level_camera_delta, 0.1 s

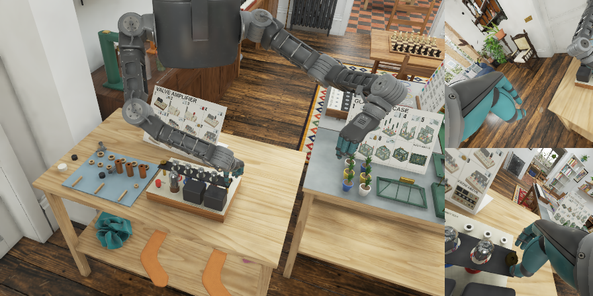R 66 981 996, 0 100 0, 57 0 82, 43, tips 13 16 124, 24 74 125, 6 74 125, -10 40 66. L 387 647 773, -5 100 -3, 77 5 64, 4, tips 15 -33 124, 16 -61 125, 7 -43 74, -10 -40 66. Base. Camera 1936, 2 63 77, 100 -3 0

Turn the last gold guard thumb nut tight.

R493500503500500500497t506502500i500501500m500500500r500500500 L500500500500500500501t500500500i499501500m500500500r500500500 B500500500
